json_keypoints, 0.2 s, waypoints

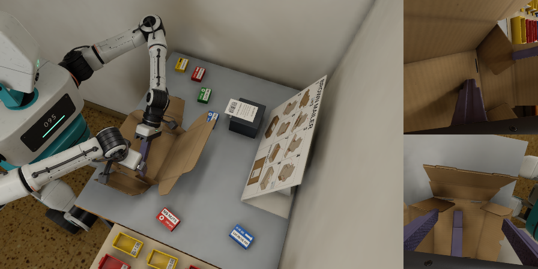R 409 22 106, -18 16 -97, -98 -12 16, 125. L 422 66 17, 9 -71 -70, 7 -69 72, 0. Base. Camera 823 -247 1010, -24 47 -85, 87 49 3
{"right": {"points": [430.9, 2.6, 222.7, 480.3, 30.6, 94.5, 338.3, 13.7, 118.0]}, "left": {"points": [410.6, 151.3, 101.2, 422.3, 59.2, 24.6, 420.9, 73.1, 10.3]}, "base": [0.0, 0.0, 0.000]}

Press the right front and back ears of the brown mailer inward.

{"right": {"points": [416.2, 1.0, 204.6, 464.3, 27.5, 75.4, 322.0, 10.9, 101.1]}, "left": {"points": [410.8, 150.8, 95.5, 421.5, 59.5, 17.8, 419.9, 74.0, 3.2]}}
